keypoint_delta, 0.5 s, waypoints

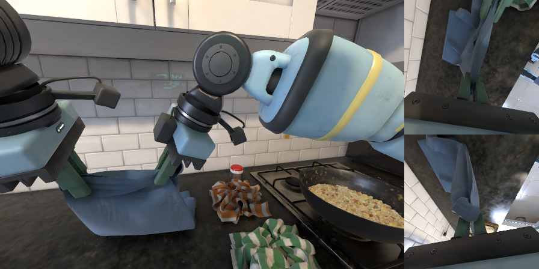R -76 143 246, -50 86 14, 32 34 -88, 9. L -193 140 208, 2 93 37, 31 35 -88, 8. Base. Head 0 15. Camera 1312, 0 26 97, 100 0 0

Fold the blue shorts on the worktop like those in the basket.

R500448498502501498499499506 L500449498498497506500500498 B500500500
